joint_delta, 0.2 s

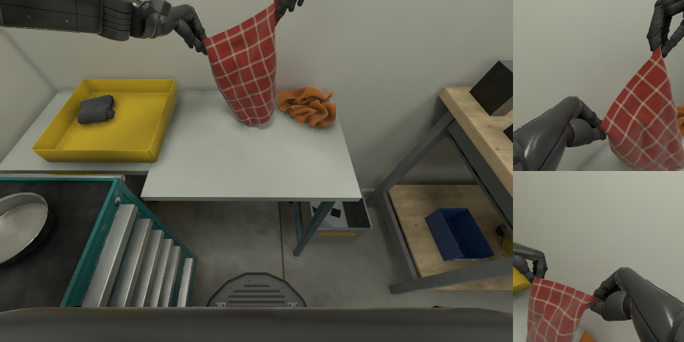R joints 123 30 -113 86 79 -33 59, 629 -51 338, 31 32 -89, 89 23 39, 0, tips 15 41 125, 21 52 126, 4 49 126, -13 47 122, -28 49 109. L joints 126 29 -146 80 25 10 123, 654 135 237, 22 -45 -87, -89 28 -37, 0, tips 14 -41 126, 22 -51 126, 3 -48 126, -12 -47 122, -28 -49 109. Torso joints 329. Base. Head 0 55. Camera 74 1 528, 56 0 -83, 0 -100 0

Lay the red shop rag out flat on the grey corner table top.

R464500515463576544316500t501516494i499491496m500494497r500500500l500500500 L527510495474406560500500t503479493i498511496m501504497r500500500l500500500
